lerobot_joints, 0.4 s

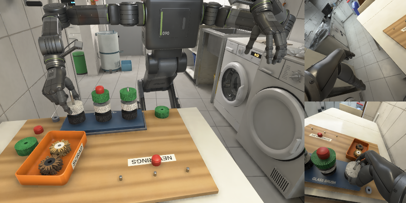R joints 96 95 -106 105 87 -34 30, 436 -465 102, 8 33 -94, 97 -23 0, 34, tips 15 13 124, 15 79 125, 6 45 62, -10 43 56, -22 42 51. L joints 82 47 -56 119 59 -100 60, 481 183 259, 0 0 -100, -100 0 0, 96, tips 15 12 123, 21 -106 124, 4 -106 125, -13 -107 122, -28 -104 102. Torso joints 247. Base. Camera 1007 -305 421, -85 18 -49, 20 98 1
{"right_j1.pos": 96.3, "right_j2.pos": 95.1, "right_j3.pos": -106.5, "right_j4.pos": 105.0, "right_j5.pos": 86.6, "right_j6.pos": -34.3, "right_j7.pos": 30.0, "right_grip.pos": 35, "right_thumb_x.pos": 15.4, "right_thumb_y.pos": 13.1, "right_thumb_z.pos": 124.1, "right_index_x.pos": 15.0, "right_index_y.pos": 79.4, "right_index_z.pos": 125.1, "right_middle_x.pos": 6.1, "right_middle_y.pos": 44.7, "right_middle_z.pos": 62.5, "right_ring_x.pos": -10.3, "right_ring_y.pos": 43.2, "right_ring_z.pos": 56.1, "right_little_x.pos": -22.0, "right_little_y.pos": 42.0, "right_little_z.pos": 51.2, "left_j1.pos": 82.3, "left_j2.pos": 46.6, "left_j3.pos": -56.5, "left_j4.pos": 119.0, "left_j5.pos": 59.2, "left_j6.pos": -99.5, "left_j7.pos": 59.8, "left_grip.pos": 100, "left_thumb_x.pos": 15.1, "left_thumb_y.pos": 12.0, "left_thumb_z.pos": 123.1, "left_index_x.pos": 21.1, "left_index_y.pos": -105.7, "left_index_z.pos": 124.2, "left_middle_x.pos": 4.0, "left_middle_y.pos": -106.2, "left_middle_z.pos": 125.3, "left_ring_x.pos": -12.5, "left_ring_y.pos": -106.9, "left_ring_z.pos": 121.5, "left_little_x.pos": -28.1, "left_little_y.pos": -104.4, "left_little_z.pos": 102.2, "t1.pos": 246.5, "forward.pos": 0.0, "left.pos": 0.0, "turn_left.pos": 0.0}

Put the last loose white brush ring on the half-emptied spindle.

{"right_j1.pos": 97.8, "right_j2.pos": 96.2, "right_j3.pos": -103.2, "right_j4.pos": 106.0, "right_j5.pos": 87.7, "right_j6.pos": -39.0, "right_j7.pos": 29.7, "right_grip.pos": 41, "right_thumb_x.pos": 15.1, "right_thumb_y.pos": 8.9, "right_thumb_z.pos": 124.2, "right_index_x.pos": 14.8, "right_index_y.pos": 82.7, "right_index_z.pos": 125.1, "right_middle_x.pos": 6.1, "right_middle_y.pos": 44.7, "right_middle_z.pos": 62.4, "right_ring_x.pos": -10.6, "right_ring_y.pos": 42.7, "right_ring_z.pos": 55.5, "right_little_x.pos": -21.4, "right_little_y.pos": 41.2, "right_little_z.pos": 51.0, "left_j1.pos": 82.3, "left_j2.pos": 46.7, "left_j3.pos": -56.4, "left_j4.pos": 119.0, "left_j5.pos": 59.3, "left_j6.pos": -99.5, "left_j7.pos": 59.8, "left_grip.pos": 100, "left_thumb_x.pos": 15.0, "left_thumb_y.pos": 12.0, "left_thumb_z.pos": 123.1, "left_index_x.pos": 21.1, "left_index_y.pos": -105.6, "left_index_z.pos": 124.2, "left_middle_x.pos": 3.9, "left_middle_y.pos": -106.2, "left_middle_z.pos": 125.3, "left_ring_x.pos": -12.6, "left_ring_y.pos": -106.9, "left_ring_z.pos": 121.5, "left_little_x.pos": -28.1, "left_little_y.pos": -104.4, "left_little_z.pos": 102.2, "t1.pos": 246.5, "forward.pos": 0.1, "left.pos": 0.0, "turn_left.pos": 0.0}
